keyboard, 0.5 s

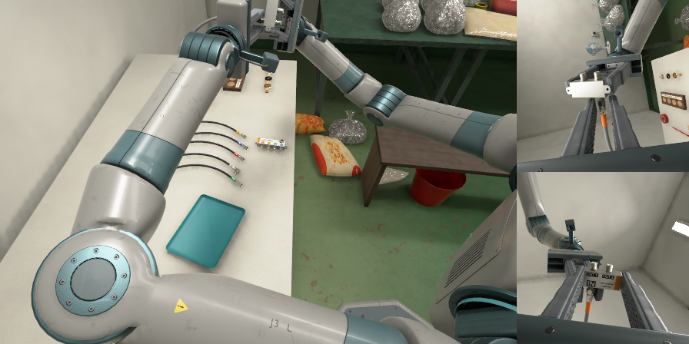R 32 295 694, -31 -52 -80, 16 -86 49, 54. L -3 305 685, 29 19 94, -6 98 -18, 21. Camera 1584, 0 76 65, 100 0 0

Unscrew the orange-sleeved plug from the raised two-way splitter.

R> x10 L> d1
